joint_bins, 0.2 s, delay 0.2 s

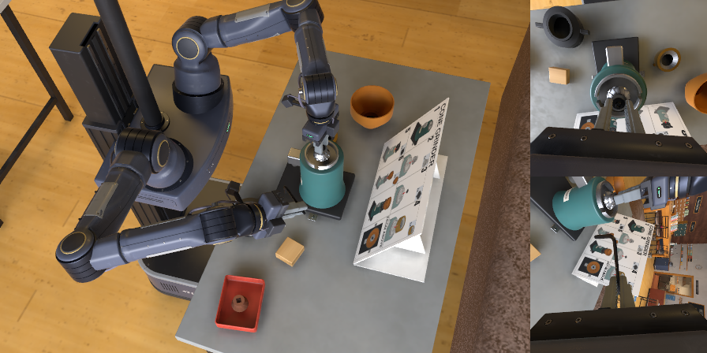R joints 87 59 102 107 133 -45 -123, 498 -277 311, 60 62 -50, 35 36 87, 4. L joints 1 69 72 75 108 -98 -126, 493 -40 241, 1 0 -100, 25 97 0, 20. Torso joints 538. Base. Camera 714 -918 1503, -22 50 -84, 96 28 -9

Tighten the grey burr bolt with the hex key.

128 128 128 128 128 128 128 0 125 122 119 128 135 134 208 47 128 128 128 128
